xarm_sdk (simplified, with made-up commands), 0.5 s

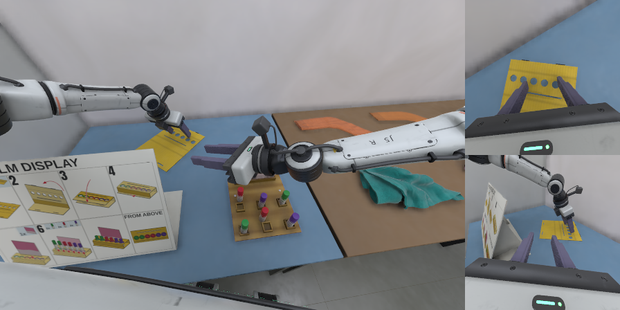R 424 133 179, 29 88 -37, 92 -36 -14, 47. L 664 330 36, 45 0 -89, -11 -99 -6, 77. Base. Head 8 48. Camera 148 11 499, 66 9 -74, 14 -99 0
right.set_servo_cartesian([424.1, 133.2, 178.9, -159.8, -66.8, 49.9])
right.set_gripper_position(312)
left.set_servo_cartesian([664.1, 330.1, 36.2, -176.4, -26.5, -8.0])
left.set_gripper_position(515)
base.move(0.0, 0.0, 0.0)
head.move(8.1, 48.0)

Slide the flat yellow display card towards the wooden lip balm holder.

left.set_servo_cartesian([668.8, 370.8, 22.7, -174.1, -25.7, 4.7])
base.move(-0.1, 0.0, 0.0)
head.move(8.0, 47.9)
